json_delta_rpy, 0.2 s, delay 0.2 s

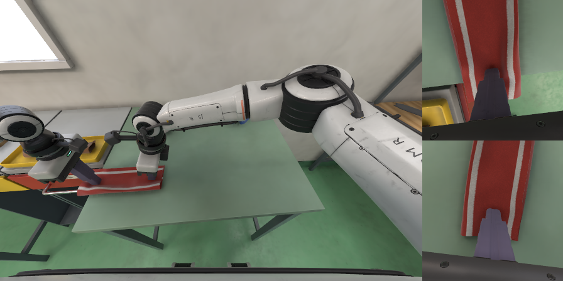R 384 205 868, -2 29 -96, 100 9 0, 0. L 368 396 865, 0 0 -100, -100 -9 0, 0. Base. Head 0 48. Camera 148 0 1314, 67 0 -74, 0 -100 0

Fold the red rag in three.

{"right": {"position": {"x": 0.4, "y": -1.6, "z": 10.0}, "rotation": {"roll": 0.4, "pitch": 0.5, "yaw": -1.2}, "grip": 0.12}, "left": {"position": {"x": -0.4, "y": 0.5, "z": 5.9}, "rotation": {"roll": 0.0, "pitch": -0.4, "yaw": -0.1}, "grip": 0.12}}
